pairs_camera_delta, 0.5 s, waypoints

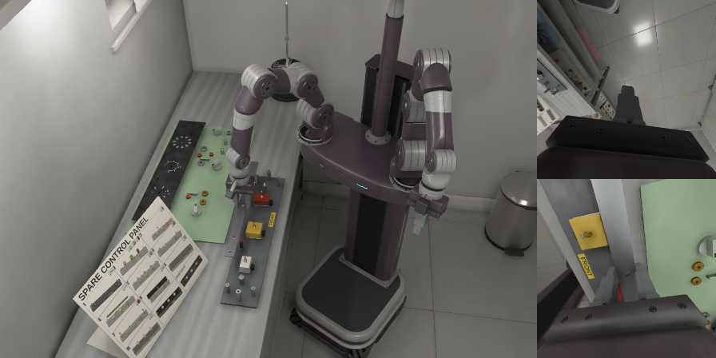R -92 88 1933, 3 71 70, -99 -9 14, 32. L 421 139 1520, -10 82 56, 78 42 -47, 0. Base. Camera 2309, -3 -72 -69

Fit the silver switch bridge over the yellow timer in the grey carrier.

R: position x=+41 y=+41 z=-66 rotation rx=-0.5 ry=+0.3 rz=+0.3 grip=-10 | L: position x=+1 y=+1 z=+0 rotation rx=-0.7 ry=-0.5 rz=+0.4 | base forward=+0 left=+0 turn_left=+0.0
